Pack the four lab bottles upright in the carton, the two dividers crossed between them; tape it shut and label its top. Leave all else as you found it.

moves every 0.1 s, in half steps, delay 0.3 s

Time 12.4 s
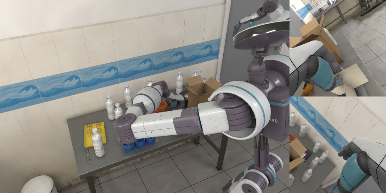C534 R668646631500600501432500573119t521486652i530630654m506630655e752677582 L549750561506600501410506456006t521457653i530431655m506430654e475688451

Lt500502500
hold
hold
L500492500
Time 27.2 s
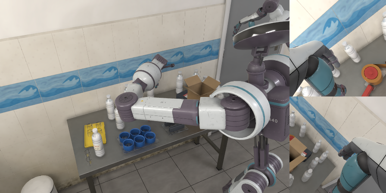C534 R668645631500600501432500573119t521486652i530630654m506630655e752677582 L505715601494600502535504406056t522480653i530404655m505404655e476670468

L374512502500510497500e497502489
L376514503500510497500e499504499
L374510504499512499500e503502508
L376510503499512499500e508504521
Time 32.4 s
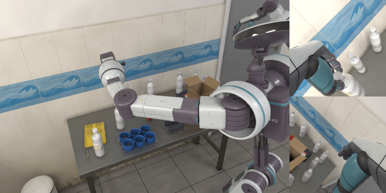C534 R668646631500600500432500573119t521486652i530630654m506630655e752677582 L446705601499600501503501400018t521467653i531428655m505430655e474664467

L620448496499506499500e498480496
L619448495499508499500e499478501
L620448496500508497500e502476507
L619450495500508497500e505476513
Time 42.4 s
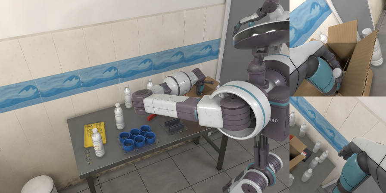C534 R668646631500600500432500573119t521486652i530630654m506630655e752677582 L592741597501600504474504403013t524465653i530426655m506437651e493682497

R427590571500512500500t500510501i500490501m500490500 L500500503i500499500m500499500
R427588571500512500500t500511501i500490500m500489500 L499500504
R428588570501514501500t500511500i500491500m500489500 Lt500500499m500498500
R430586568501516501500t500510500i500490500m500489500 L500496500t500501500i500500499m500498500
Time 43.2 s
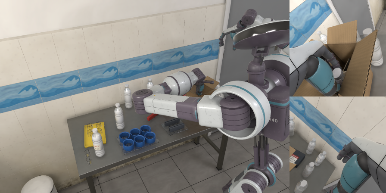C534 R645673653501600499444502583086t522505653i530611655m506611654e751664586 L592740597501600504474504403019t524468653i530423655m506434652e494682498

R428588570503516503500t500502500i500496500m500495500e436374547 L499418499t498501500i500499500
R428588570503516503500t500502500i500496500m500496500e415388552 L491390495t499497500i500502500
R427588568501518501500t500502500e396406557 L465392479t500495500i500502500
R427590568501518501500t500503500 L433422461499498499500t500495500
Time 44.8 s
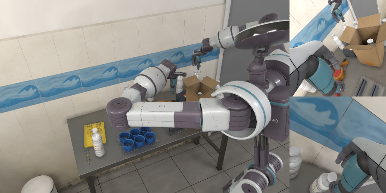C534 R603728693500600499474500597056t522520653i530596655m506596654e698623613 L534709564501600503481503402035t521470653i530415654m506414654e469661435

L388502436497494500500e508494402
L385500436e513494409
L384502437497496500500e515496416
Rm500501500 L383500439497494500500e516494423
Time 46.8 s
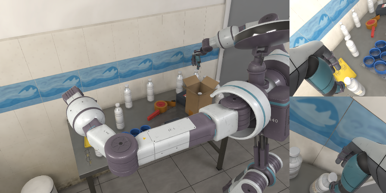C534 R603729693500600499474501597056t522520653i530596655m506597654e698623613 L411709496501600501500501400035t521470653i530415654m506414654e477658384

L403532449499494501500
L423550462499496501500
L458540478497496503500
L486514495497498503500
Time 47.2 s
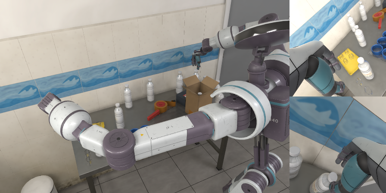C534 R603729693500600499475501597056t522520653i530596655m506597654e698623613 L388710483501600500503500400035t521470653i530415654m506414654e474659393

hold
hold
hold
hold
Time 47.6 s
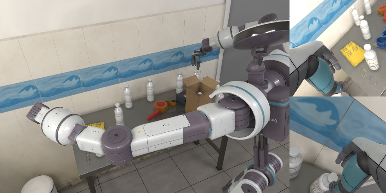C534 R602728693500600500474500597056t522520653i530596655m506597654e698623613 L380716478500600500505500400035t521470653i530415654m506414654e473661397

L499502501
L499502501
hold
hold
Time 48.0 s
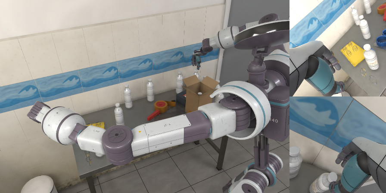C534 R603728693500600499474501597056t522520653i530596655m506597654e698623613 L380716479500600499505499400035t521470653i530415654m506414654e473661397

R501516501t500502500i500498500m500498500
R501530501t500505500i500495500m500495500
R500538500i500495500m500495500
R499534501t500504500i500495500m500495500
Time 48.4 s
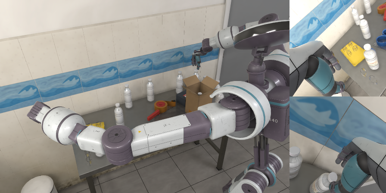C534 R603729693500600500475500597056t522520653i530596655m506596654e697623613 L380716479500600499505499400035t521470653i530415654m506414654e473661397

R500534500t500504500i500495500m500495500
R501532499i500495500m500495500 L500500500
R499518499t500503500i500495500m500495500
Rt500504500i500495500m500495500
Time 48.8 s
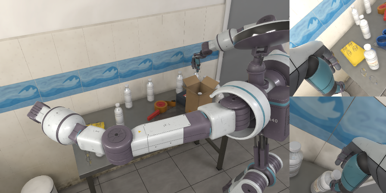C534 R603737694500600499475501597044t522525653i530589655m506590654e695626615 L380716479500600499505499400035t521470653i530415654m506414654e473661397

R500500500i500495500m500495500
Rt499504500i500495500m500495500
Rt499504500i500495500m500495500
Rt500504500i500495500m500495500
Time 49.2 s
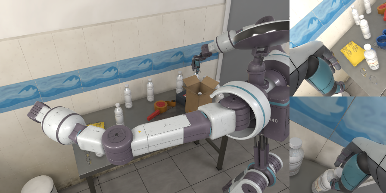C534 R603739694500600500475500597033t522530653i530583655m506583654e694627615 L380716479500600499505499400035t521470653i530415654m506414654e473661397

Rt500499500i500494500m500495500
Ri500497500m500495500
Rt500507499i500497499m500499499
Rt501520496i500492497m500497498
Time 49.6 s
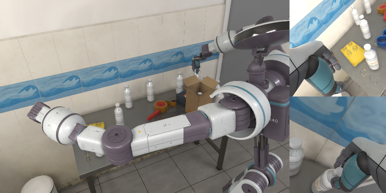C534 R603739693500600500474500597026t521531653i530577655m506577655e694627615 L380716479500600499505499400035t521470653i530415654m506414654e473661397

Rt502530491i500485494m500494496
Rt503530490i500482493m500491496
Rt503529491i499481493m501489496
Rt502521494i499486495m501490496
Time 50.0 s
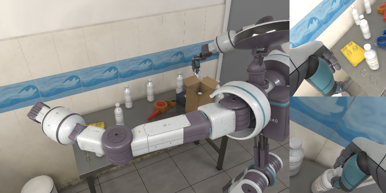C534 R603739693500600499474500597022t521534653i530576655m506577654e694627615 L380716479500600499505499400035t521470653i530415654m506414654e473661397

Rt502519495i498487496m501491497
R500494500i499488496
R500486500
R500472500
R500460500
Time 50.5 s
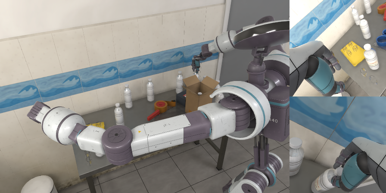C534 R603739693500600499474501597021t521535653i531575654m506577654e694627615 L380716479500600499505499400035t521470653i530415654m506414654e473661397

R499442499t502521494i499487496m501490496
R500428494501496499500t502524492i499486495m501489495
R498418487501490499500t502527491i499484494m501488495
R496406483500484500500
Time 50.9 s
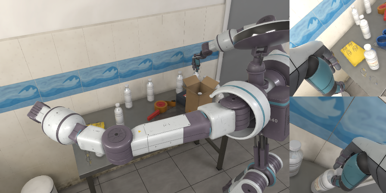C534 R603735694500600499475501597019t522536653i530574654m506577655e696625614 L380716479500600499505499400035t521470653i530415654m506414654e473661397

R497400476500478500500
R497396470500472500500
R497396462499464501500
R495394455499456501500e560506476
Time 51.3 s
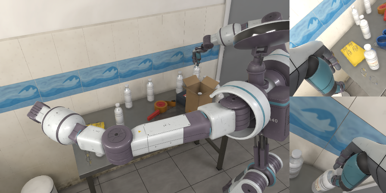C534 R602716691500600500466500594018t522537653i530573654m506577655e705618610 L380716479500600499505499400035t521470653i530415654m506414654e473661397

R493394448499450501500e556512478
R495396444499446501500
R494402438499442501500
R493410431499442501500
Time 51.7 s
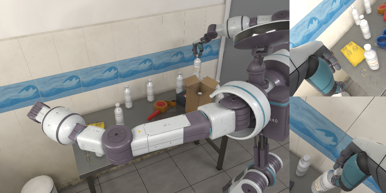C534 R601694683500600501442499581018t522536653i530573654m506577655e717618604 L380716479500600499505499400035t521470653i530415654m506414654e473661397

R491422424499442501500
R491434418499442501500
R490448410497442500500
R490462401497444500500
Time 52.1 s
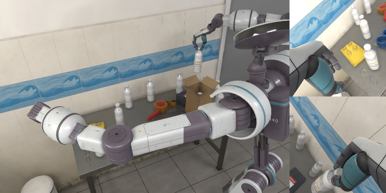C534 R601677671499600501417498555018t522537653i530573654m506577655e723619602 L380716479500600499505499400035t521470653i530415654m506414654e473661397

R488476394497444500500
R488488389497442500500
R488496392497446500500
R490500399497452500500
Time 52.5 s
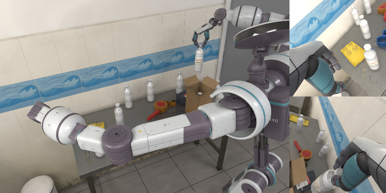C534 R598666650498600501401498512018t522537653i530573654m506577655e727622600 L380716479500600499505499400035t521470653i530415654m506414654e473661397

R490500413497458500500
R492500428497464500500
R495502444497474500500
R495502458497480500500
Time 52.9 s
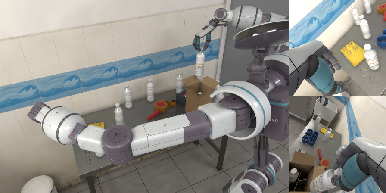C534 R596665628497600500403497474018t522537653i530573654m506577655e726622600 L380716479500600499505499400035t521470653i530415654m506414654e473661397

R497500473497488500500
hold
hold
hold
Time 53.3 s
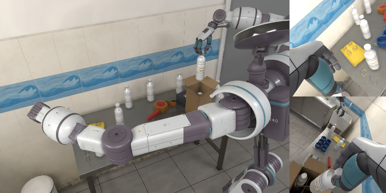C534 R595665617497600499410497457018t522537653i530573654m506577655e725622601 L380716479500600499505499400035t521470653i530415654m506414654e473661397

hold
hold
hold
hold
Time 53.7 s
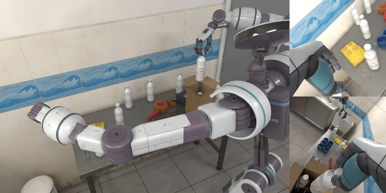C534 R595665616497600499410497456018t522537653i530573654m506577655e725622601 L380716479500600499505499400035t521470653i530415654m506414654e473661397

R500508500501498499500
R501524501e497514506
R503544503501500496500e497516506
R504558504501500496500
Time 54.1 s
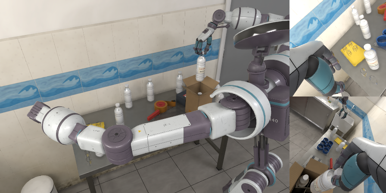C534 R595666616497600499410497456018t522537653i530573654m506577655e725622601 L380716479500600499505499400035t521470653i530415654m506414654e473661397

R503560506
R505560507501500499500t501526491i499486495m500487494
R505562510
R505558513
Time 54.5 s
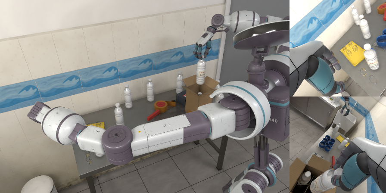C534 R596676617500600500410500456018t522537653i530573654m506577655e725626602 L380717479500600499505499400035t521470653i530415654m506414654e473661397

R503556514
R505554513
R503552508
R503550503501498501500
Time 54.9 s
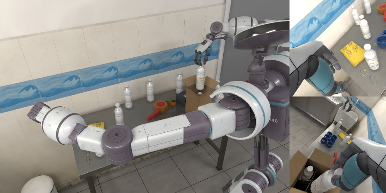C534 R596689620500600500410500456018t522537653i529573654m505576654e725629603 L380716479500600499505499400035t521470653i530415654m506414654e473661397

R503550497500492500500
R502548491500484500500
R504548487501472501500 L500500500
R505548486501462501500
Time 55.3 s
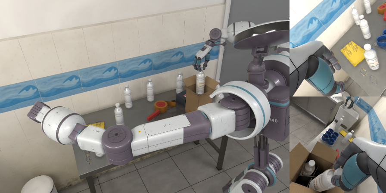C534 R597700621500600500411500455018t522537653i529573654m505576654e724631604 L380716479500600499505499400035t521470653i530415654m506414654e473661397

R505550486500450500500
R505552488500442500500
R504560496499438499500e429510533
R500564503500436497500
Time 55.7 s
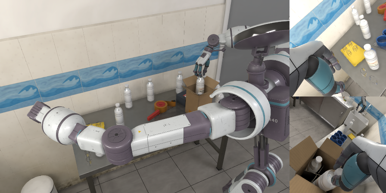C534 R598711619500600500421500439018t522537653i529573654m505576654e720633606 L380716479500600499505499400035t521470653i530415654m506414654e473661397

R497564506501444499500
R496558507500456500500e429490522
R499544504500472500500e447486514
R499530501501486499500
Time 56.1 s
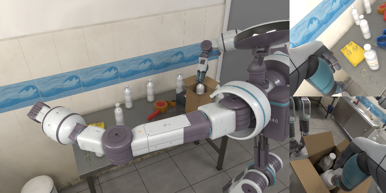C534 R599726618500600500460500409018t522537653i529573654m505576654e703635614 L380716479500600499505499400035t521470653i530415654m506414654e473661397

R501522499t500526491
R501514499
hold
hold
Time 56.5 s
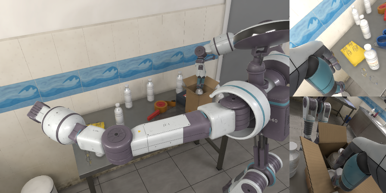C534 R598735619500600500477500403018t522537653i529573654m505576654e694634616 L380716479500600499505499400035t521470653i530415654m506414654e473661397

hold
hold
R501502499t501520494i500489496m501490495 L540506531500504500500t500503500i500497500m499497500
Rt500507499i500496499m500496499 L576516562500508500500t500506500i500493500m499493500
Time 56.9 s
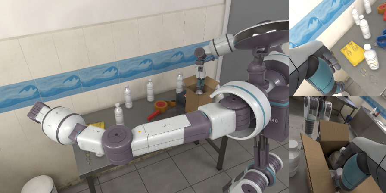C534 R598737619501600500476500403018t521537653i529573654m505577654e694634617 L380716479500600499505499400035t521470653i530415654m506414654e473661397

Rt500499500i500501500m500501500 L596520576500510500500t500509500i500490500m500491500e507502474
R500498500 L594516575500512500500t500508500m500492500e506498481
R500478500i500501500m500501500 L596516576500512500500e504502490
R500452503t500499500 L593522574501512499500e501506496
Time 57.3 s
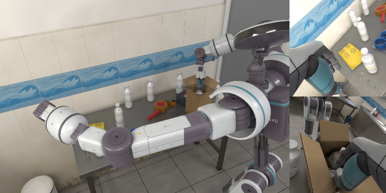C534 R598737619501600500476500403018t521536653i529573654m505577654e694634617 L387718485500600499502499400040t521472653i530412654m506411654e474662394

R500418503t500498500i500503500m500502500 L578530560501512499500
R503400503t500497500i500505500m500504500 L559544543501510499500
R508388512500498500500t500499500i500506500m501503500 L531532523
R517396529500496500500t501500500i500505500 L510512507
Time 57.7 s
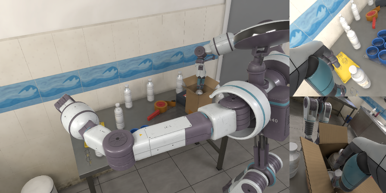C534 R598732619500600500476500403022t521534653i529575654m505579655e696632616 L407722502499600499494499400055t521480653i530404654m506404654e475662392

R537430561500492500500
R555462591499488499500
R567482607499484499500
R567484610500482497500
